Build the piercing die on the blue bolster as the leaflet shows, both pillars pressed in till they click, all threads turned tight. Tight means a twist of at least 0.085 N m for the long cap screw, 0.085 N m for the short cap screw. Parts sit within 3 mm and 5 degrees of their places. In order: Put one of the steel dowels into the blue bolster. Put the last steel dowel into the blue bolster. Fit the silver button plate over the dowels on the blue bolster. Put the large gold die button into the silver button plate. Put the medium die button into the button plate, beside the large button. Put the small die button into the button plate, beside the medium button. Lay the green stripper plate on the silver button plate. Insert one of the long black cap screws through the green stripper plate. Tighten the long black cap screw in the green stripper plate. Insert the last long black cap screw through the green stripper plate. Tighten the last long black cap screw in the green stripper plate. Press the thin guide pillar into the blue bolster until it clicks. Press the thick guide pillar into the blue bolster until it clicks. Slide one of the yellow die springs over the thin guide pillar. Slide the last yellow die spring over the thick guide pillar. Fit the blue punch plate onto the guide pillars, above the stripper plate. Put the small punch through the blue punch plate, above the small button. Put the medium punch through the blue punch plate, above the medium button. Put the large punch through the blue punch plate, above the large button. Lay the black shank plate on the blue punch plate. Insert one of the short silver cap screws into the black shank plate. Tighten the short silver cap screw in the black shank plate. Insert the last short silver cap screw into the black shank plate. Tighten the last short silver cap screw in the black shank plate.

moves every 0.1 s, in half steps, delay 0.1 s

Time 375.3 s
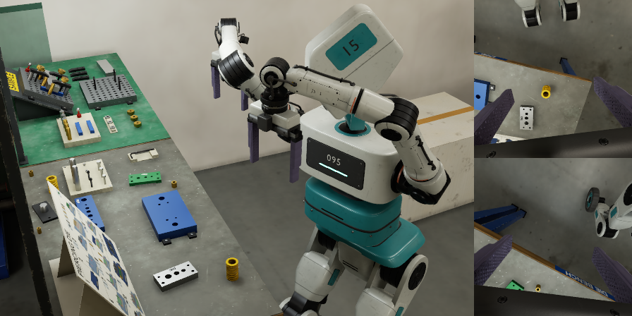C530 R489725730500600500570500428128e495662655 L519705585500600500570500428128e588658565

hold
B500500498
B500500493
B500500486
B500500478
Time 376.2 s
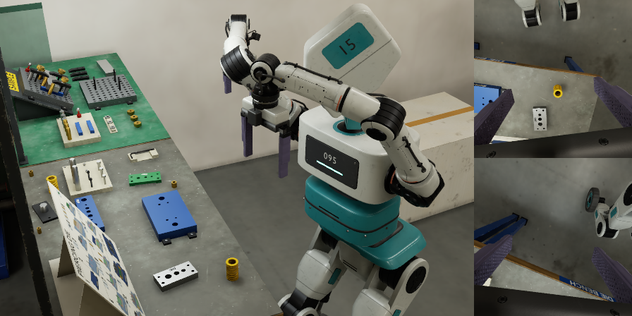C530 R499725740500600500561500421128e497662664 L512705593500600500561500421128e580658565

B500500446
R501500502 B500500441
L501500502 B500500436
B500500431
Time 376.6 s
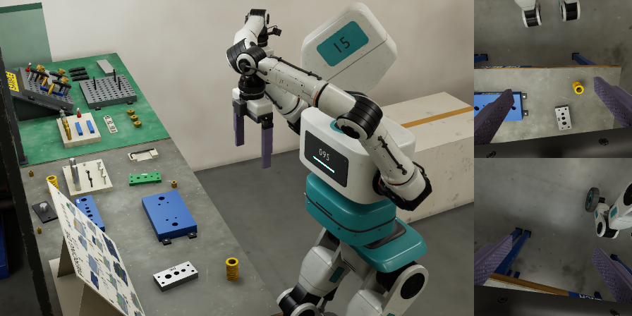C530 R516725754500600500547500412128e501662679 L504705607500600500547500412128e567659568

B500500427
B500500424
B500500421
B500500419
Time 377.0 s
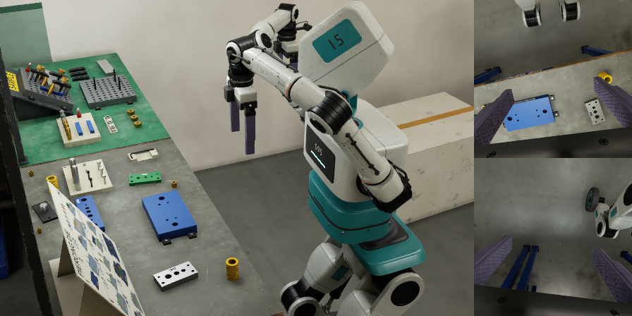C530 R542725768500600500526500403128e510662697 L498705627500600500526500403128e551659575

B500500418
B500500417
B500500417
B500500417
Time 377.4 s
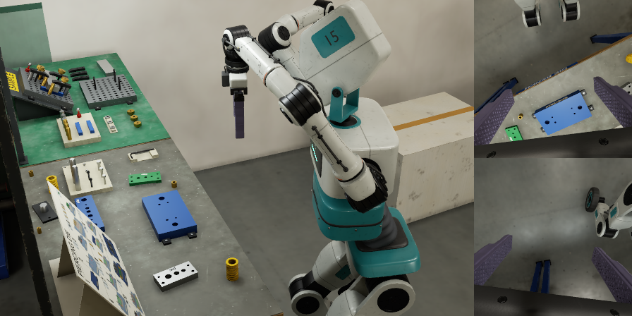C530 R574725776499600500501500400128e525662715 L496705651500600500501500400128e534659587

B500500418
B500500419
B500500422
B500500425
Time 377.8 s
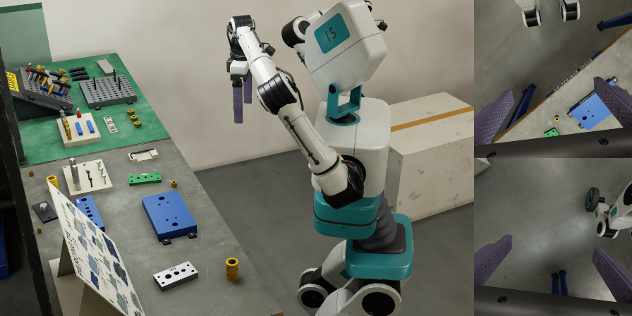C530 R607725776499600500476500403128e545662729 L500705674500600500476500403128e521659602

B500500428
B500500432
B500500437
B500500442
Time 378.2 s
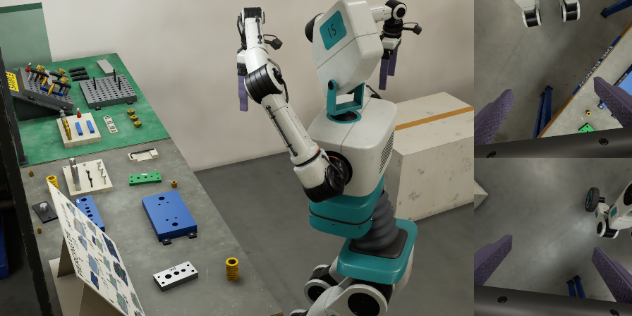C530 R634725769499600500456500410128e564662737 L508705692500600500456500410128e513659618

B500500447
B500500453
B500500459
R498500501 B500500466
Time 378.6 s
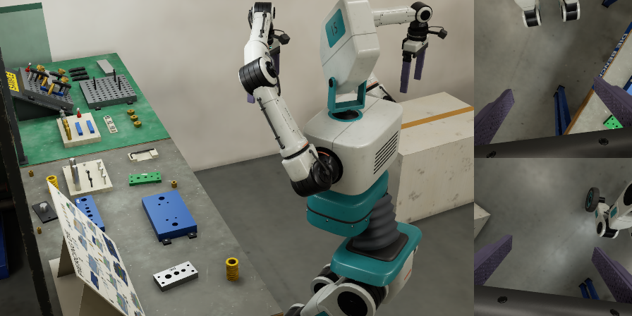C530 R653725761499600500443500418128e579662740 L517705704500600500443500418128e510659631

B500500473
B500500480
L497500499 B500500487
R498500501 B500500494
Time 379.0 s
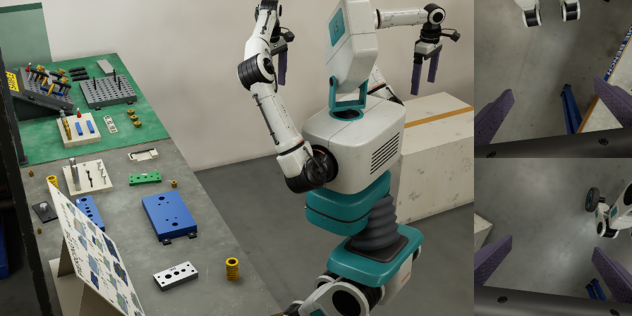C530 R661725756500600500437500423128e587662740 L521705709500600500437500423128e509659638

L499500498 B504500498
B512500500
B523500500
B534500499
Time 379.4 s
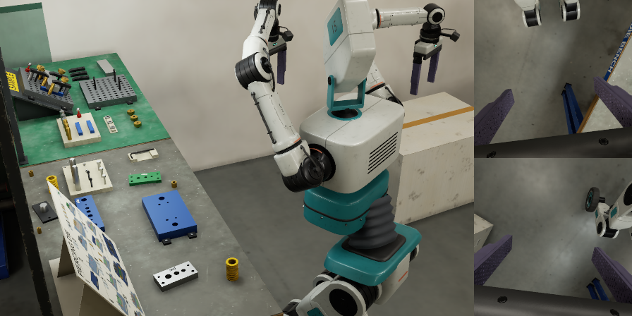C530 R659725757500600500436500423128e587662742 L519704711500600500436500423128e507658640

B543500499
R498500501 B551500499
B557500499
B562500499
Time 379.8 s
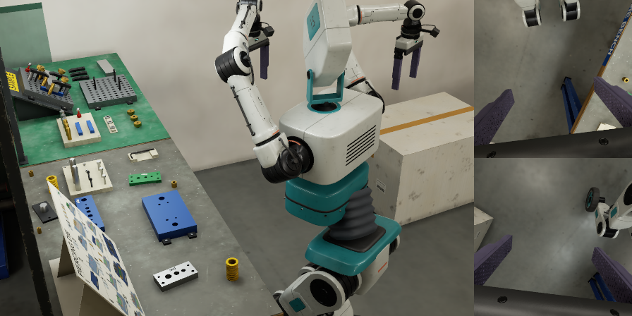C530 R644725770500600500436500423128e573662753 L504705724500600500436500423128e493658651

B565500499
B566500499
B566500499
B565500499
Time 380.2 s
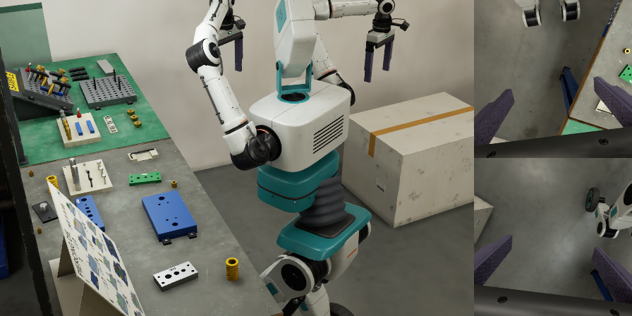C530 R623725788500600500436500423128e552662771 L482705743500600500436500423128e472658670

B561500499
B556500499
B550500499
B542500499
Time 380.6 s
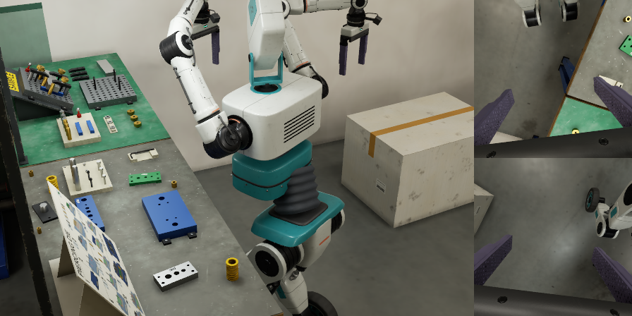C530 R603725805500600500435500424128e531662789 L462705760500600500435500424128e451659688

B533500499
B523500499
B512500500
B503500502
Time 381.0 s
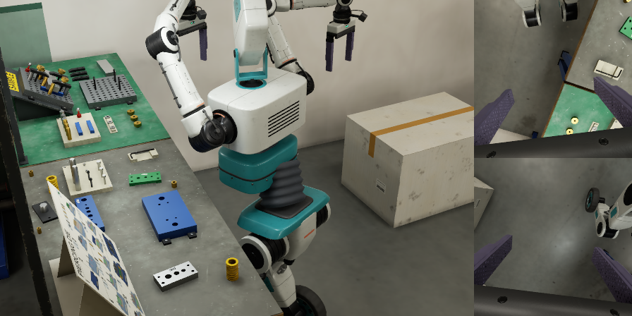C530 R593725813500600500435500424128e520662798 L452705769500600500435500424128e439659698

B500500506
B500500514
B500500523
B500500531
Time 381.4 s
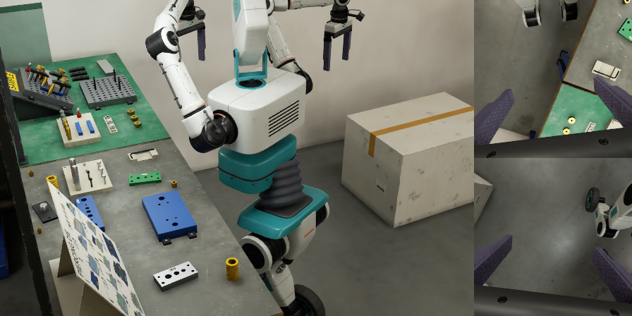C530 R590725815500600500438500422128e517662799 L450705767500600500438500422128e439658697

R499500498 L499500498 B501500537
B501500544
R497500502 B501500551
B501500558
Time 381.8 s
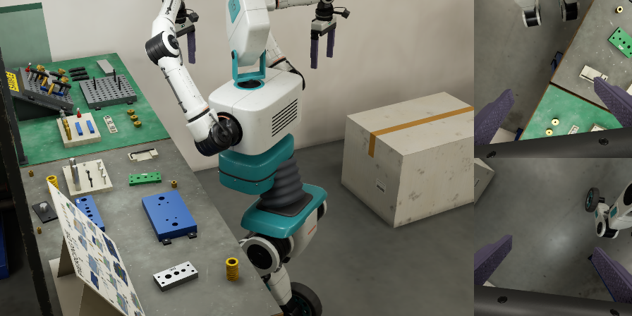C530 R576725823500600500447500415128e507662798 L443705758500600500447500415128e440658688

B501500563
B500500568
L499500498 B500500572
B500500576
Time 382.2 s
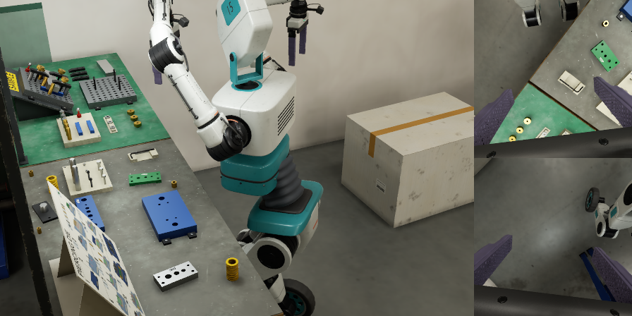C530 R551725832500600500465500406128e489663794 L434705742500600500465500406128e444659673

B501500579
B501500581
B501500582
B500500582
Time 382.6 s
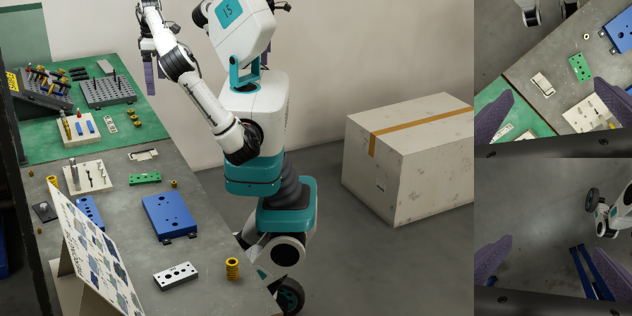C530 R519725836500600500489500401128e468663785 L427705720500600500489500401128e454659656

B500500582
B501500581
B501500579
L500500500 B501500577
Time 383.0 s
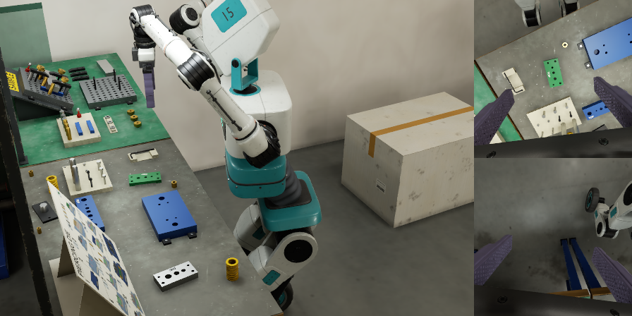C530 R486725832500600500514500401128e450663770 L426705697500600500514500401128e468659641

B500500574
B500500569
B500500564
B501500559
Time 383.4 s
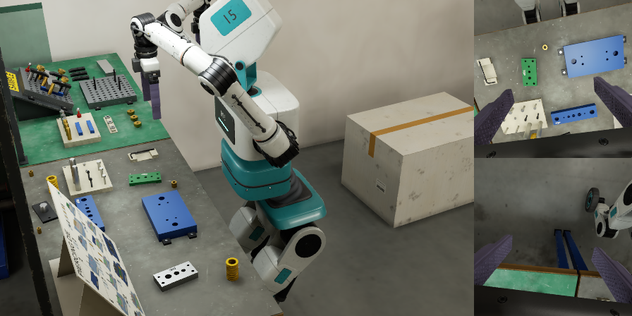C530 R459725822500600500535500406128e437663752 L429705677500600500535500406128e483659631

B501500553
B500500547
B500500540
B500500532
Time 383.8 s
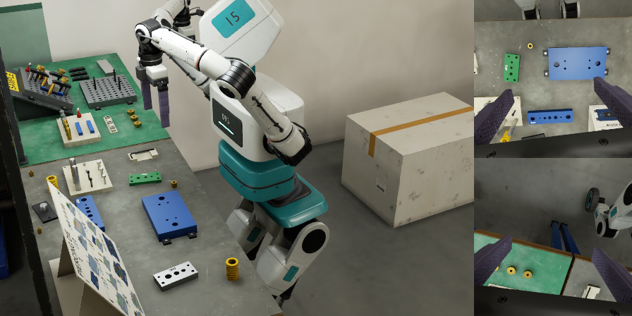C530 R441725811500600500549500413128e430663738 L435705663500600500549500413128e495659626

R501500502 L498500501 B500500524
B500500517
L499500503 B500500509
R501500502
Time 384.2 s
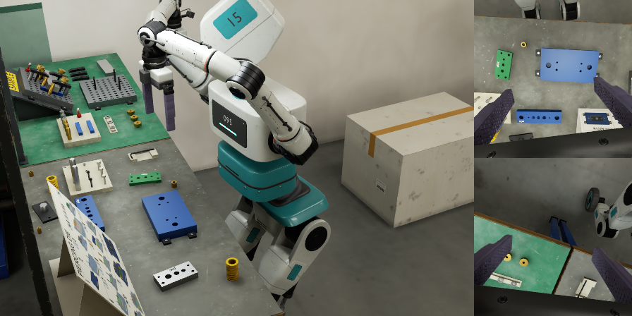C530 R435725806500600500555500417128e427662731 L438705658500600500555500416128e501659625

hold
hold
hold
hold
hold
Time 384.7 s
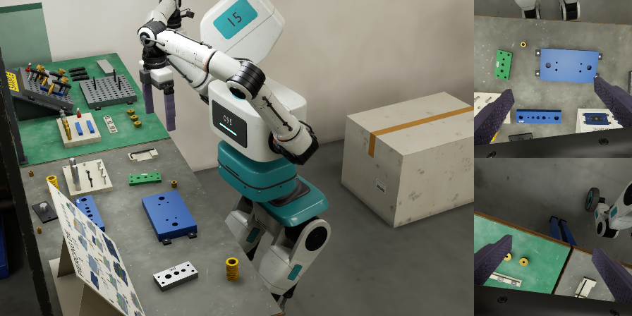C530 R435725806500600500555500417128e427662731 L438705658500600500555500417128e502659625

R506502501501500497500
R515506504500502493500
R526510506499504488500e475518512
R536512510499506484500e464528517
R546514510498508479500e459534521
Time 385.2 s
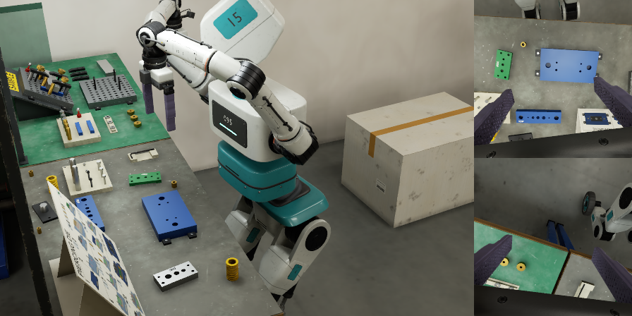C530 R438726806505600500554497416128e425664732 L438705658500600500555500417128e502659625

R557512510499510474500e455540526
R568508507500510471500e450548529
R578502505500514468500e447558536
R587492499498518465500e447568546
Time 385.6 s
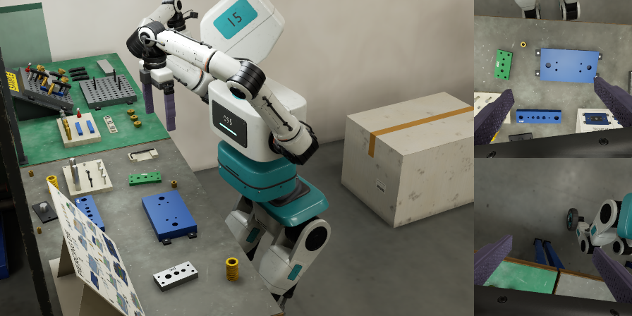C530 R450729809523597498547488412128e415673738 L438705658500600500555500417128e502658625

R592482493499520462500e449576554
R595470487499522460500e454584560
R595458477499526460500e461588567
R592446464501528458500e471592575
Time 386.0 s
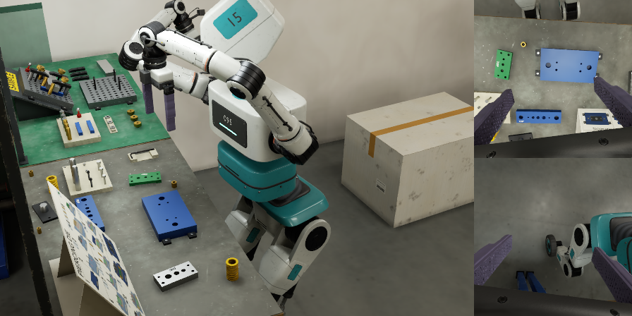C530 R470725807548588492528477407128e404689749 L438705658500600500555500417128e502659625

R584434453502532460500e483590582
R571426437505536461500e496588587
R558420425506538462500e508584591
R540418413510540464500e524578600
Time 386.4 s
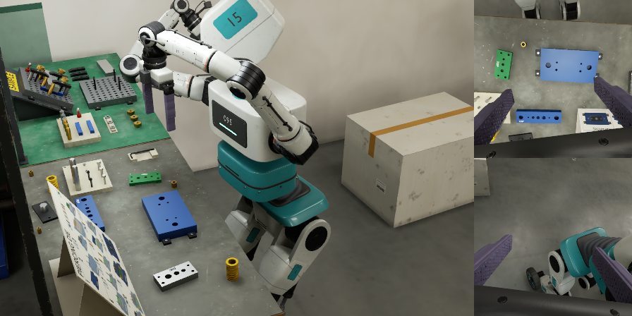C530 R488711797568571480497475403128e401708767 L438705658500600500555500417128e502659625

R521422403512542468500e537568601
R503430397514542471500e548548596
R485442392518542473500e560532592
R470454392523542477500e564514587
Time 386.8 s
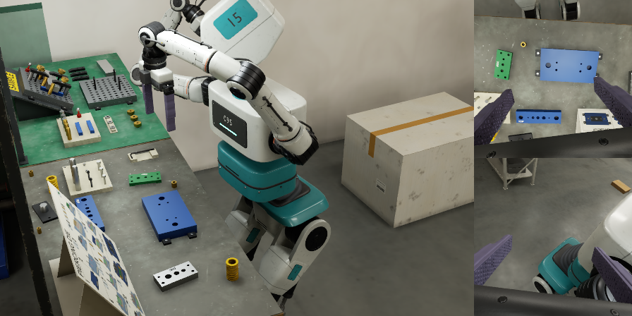C530 R493694776574556464464489408128e408722788 L438705658500600500555500417128e502659625

R458470395525540480500e570496578
R447486401528538484500e570486571
R443502408532534486500e568470561
R441516419533532488500
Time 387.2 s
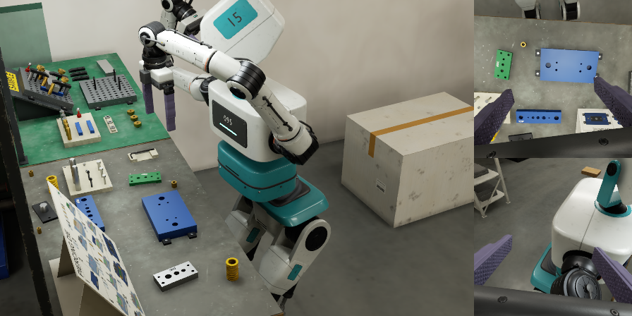C530 R485687754571553454439514422128e423722806 L438705658500600500555500417128e502659625

R441528431535528491500e559454537
R443536444533524492500e555444528
R449540457534520494500
R454544468533516495500
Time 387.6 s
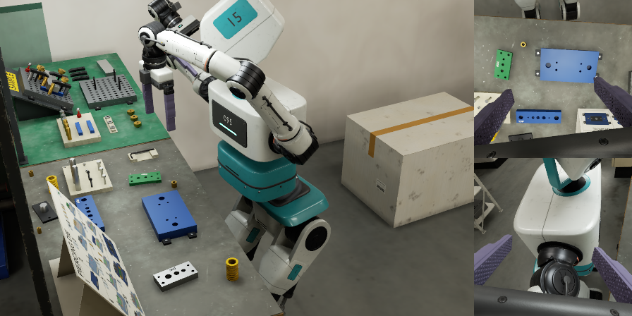C530 R472693738566560455427538443128e436711815 L438705658500600500555500417128e502659625

R460544476530514494500e534446504
R465542485527512496500e528450498
R473538492525508498500e523452494
R479534495521506495500e519458492
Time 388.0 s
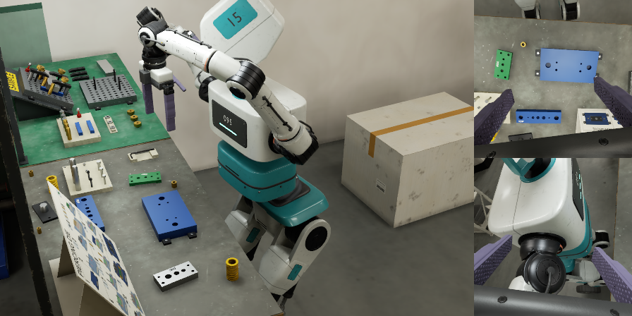C530 R463702733565567463424553461128e444699815 L437705658500600500555500417128e502658625

R483528497518506498500e514466493
R488520501513504498500e510474493
R491514501509502499500e507480493
R496508501
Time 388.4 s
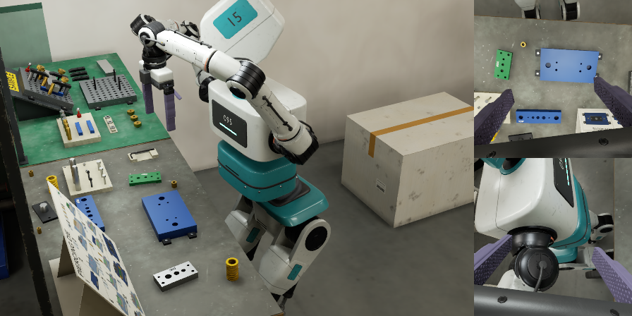C530 R459708732566569471425560471128e447691814 L438705658500600500555500417128e502658625

R498504501503500501500
hold
hold
hold
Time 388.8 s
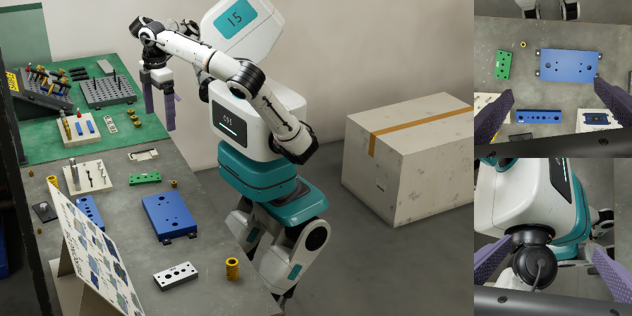C530 R459710733566570472425560473128e447689813 L438705658500600500555500417128e502659625

R481516493494502506460 L513510484
R461534488488504515460 L527520465
R442552482482506524460 L541528443
R427566477479508529500e482568517 L551534429e559504431
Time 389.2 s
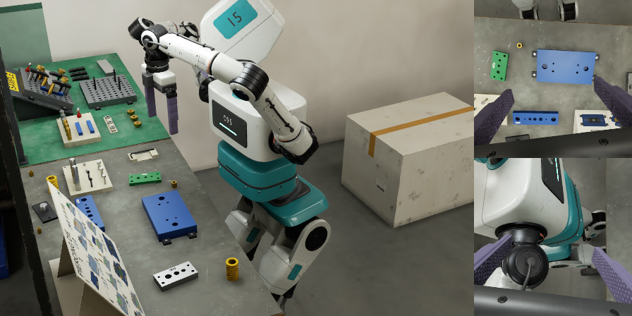C530 R454713731562572468422555472128e445693814 L440707654500600500555500417128e505659620

R417572474475510531460e503558519 L555538424e564508430
R415572475475512531460 L558540425e565516432
R415570475477514530460 L558540425e563522436
R415566475479512529476 L557540423e563528440
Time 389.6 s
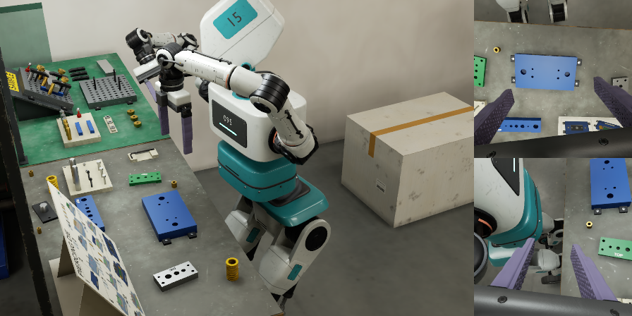C530 R437728726543576451410532470048e446704818 L452715639500600500555501416128e518661605

R411562476485506525500 L557540423e564532445
R408554475493498522500 L557540423e566536448
R407546474502488521500 L557538423e564540452
R407540474511480519500 L555538424e563544457
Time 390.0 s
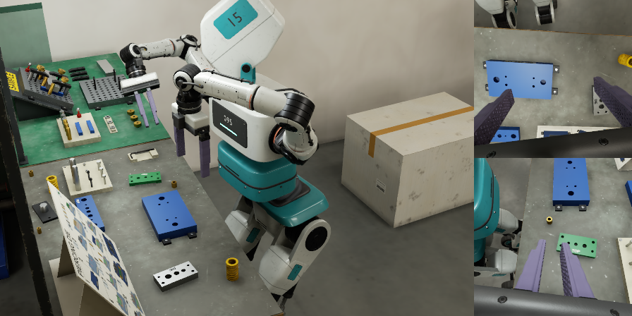C530 R418742720528576441405512470024e444707818 L465724622499600501555501417128e533668592

R413532475516474516500e366614412 L551536429e559544465
R417524477517474515500 L548534436e555544470
R417518477521470517500 L548534436e554546473
R411520476526464521500e409520373 L553536428e558554475
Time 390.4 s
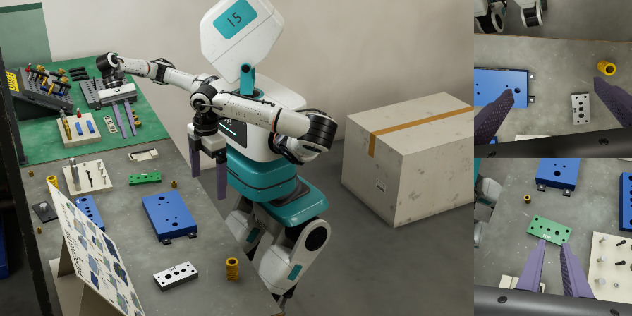C530 R399749715528584453411504454024e418727801 L476732606500600501555501416128e547678584

R403520471528458524500e426478381 L555538424e560560478
R400516471528456527500e448448398 L556540426e561562483
R400514474526458528500e464436411 L550534435e533534495
R397514476523458530500e477434419 L538526450e536544493
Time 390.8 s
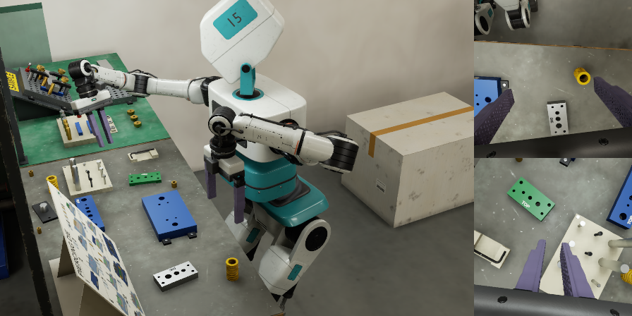C530 R379753709524594478429502430024e402726776 L488741590500600501555501416128e560691579

R396520474519458531500e486442430 L523514470e523536494
R399528472514460532500e493454440 L511508488
R421534479511468527500e497478461
R456542491506482515500
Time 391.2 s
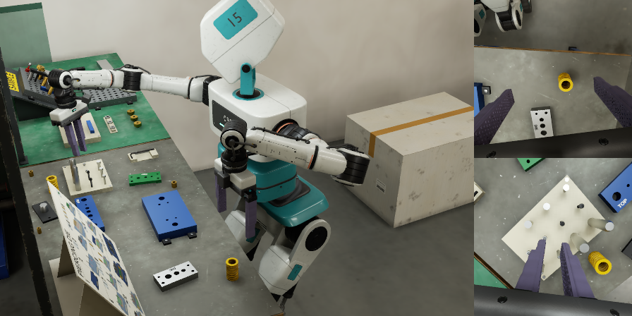C530 R357757702507600497454501411024e398713759 L494744583500600501555501416128e566698578

R483538497500494507500
hold
hold
hold
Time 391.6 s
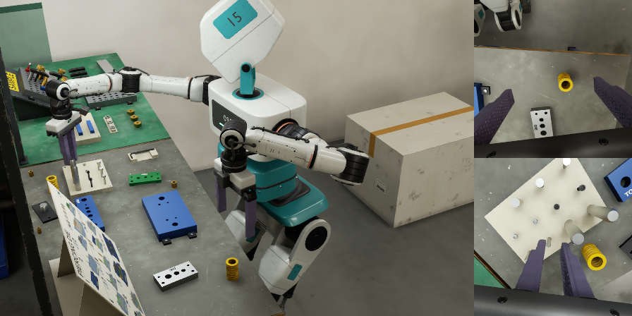C530 R351764701500600500461500408024e398714757 L493744583500600500555500417128e566697578

R500500500
R499502503
R500514507
R498526511
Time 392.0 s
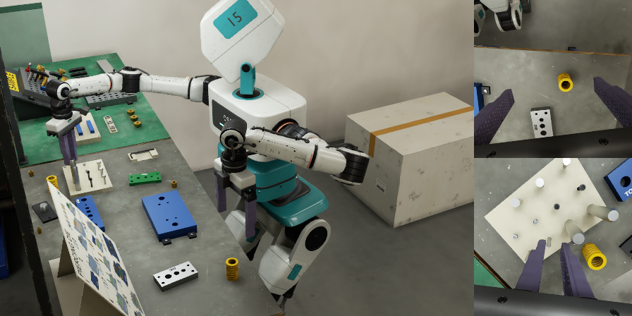C530 R351764701500600500461500408024e398714757 L493744583500600500555500417128e566697578

R497532509
R499534506
R501532502
R501528502
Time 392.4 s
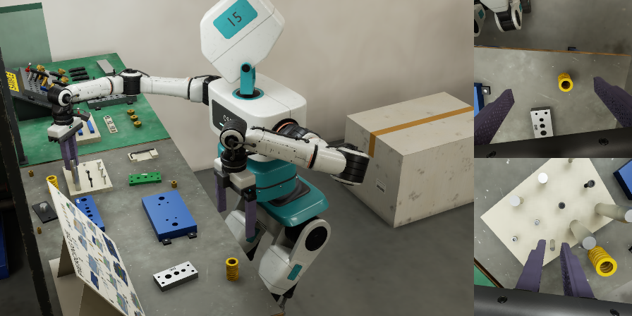C530 R351771703500600500461500408024e398717760 L493744583500600500555500417128e566697578

R501516502
hold
hold
R499500498500500500476
hold
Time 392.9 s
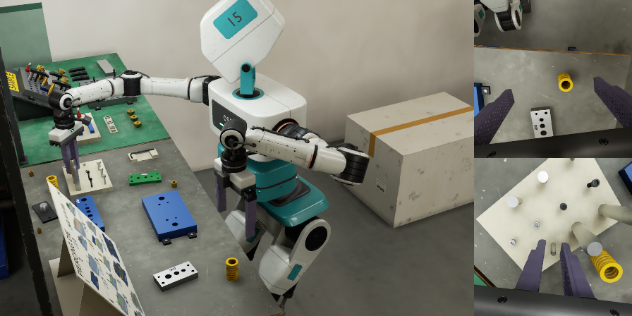C530 R351774703500600500461500408024e398719761 L493744583500600500555500417128e566697578

R500500500
hold
hold
hold
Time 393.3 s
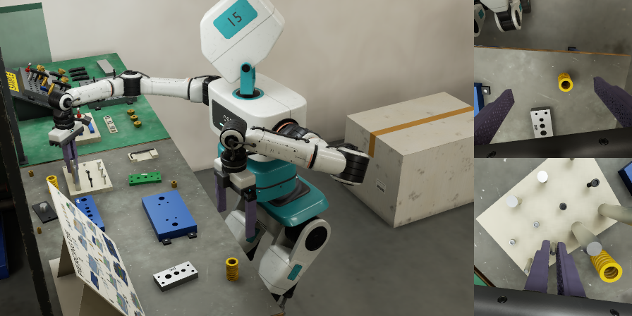C530 R351774703500600500461500408007e398719761 L493744583500600500555500417128e566697578

hold
hold
R500486500
R500470500
R500460500
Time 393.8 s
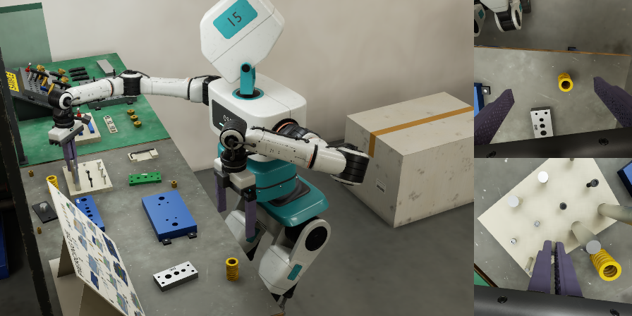C530 R351772703500600500461500408006e398718760 L493744583500600500555500417128e566697578

R500454500
R500438500
R505422497
R523420484e504456485
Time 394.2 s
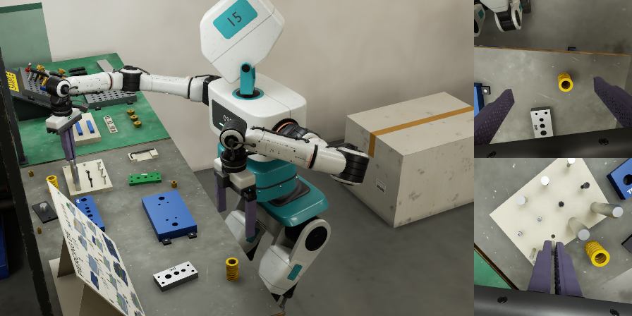C530 R351760703500600500461500408006e398714759 L493744583500600500555500417128e566697578

R543428471e509448492
R566454458e509452496
R580482451e509460499
R583504448e505478497
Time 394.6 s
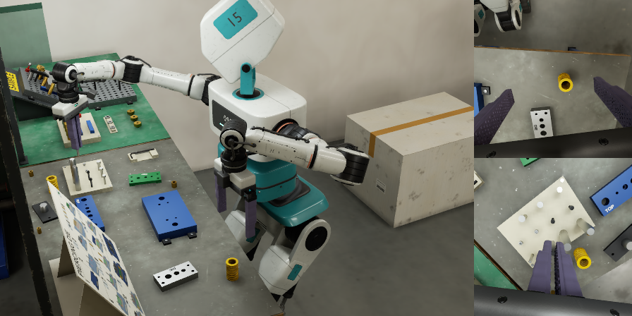C530 R362747696499600500461500408006e400704757 L494744583500600500555500417128e565697578

R585514447
R587518446
R584518446
R584518446
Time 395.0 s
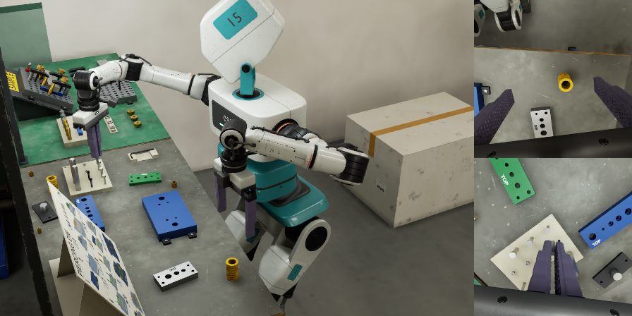C530 R381750684499600500461500408006e400701755 L493744583500600500555500417128e565697578

R584518446
R585518447
R585518447
R584518446e505490451
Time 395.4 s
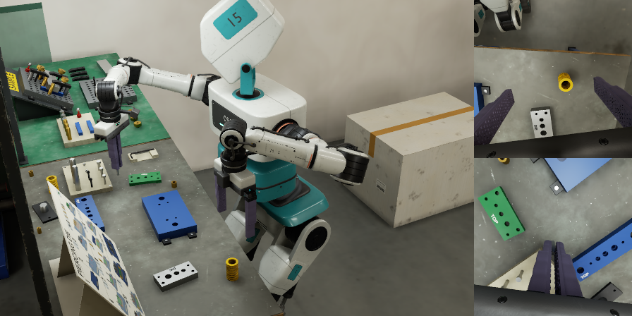C530 R399754673499600500461500408006e400701747 L493744583500600500555500417128e565697578

R584516446
R583516448
R583520448
R579526449
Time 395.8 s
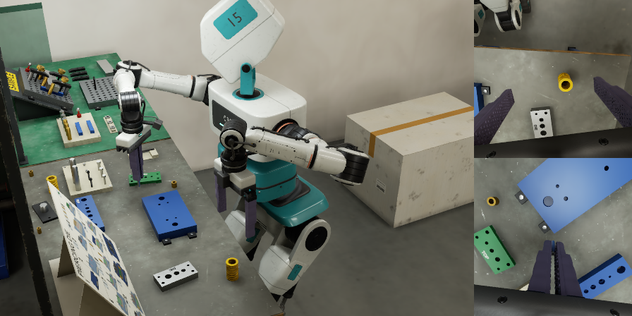C530 R417758661500600500461500408006e401699735 L493744583500600500555500417128e565697578

R572532453
R551538468
R526536482
R510522493
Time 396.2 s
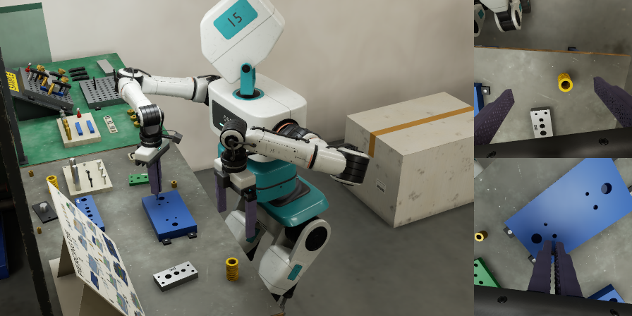C530 R431765653500600500461500408006e404701723 L494744583500600500555500417128e565697578

hold
R500500500
hold
hold
R500504500
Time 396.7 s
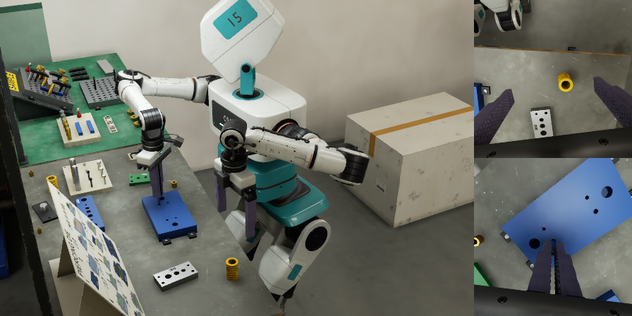C530 R431767652500600500461500408006e404702722 L493744583500600500555500417128e565697578

R502506499
R502508499
R500510500
hold
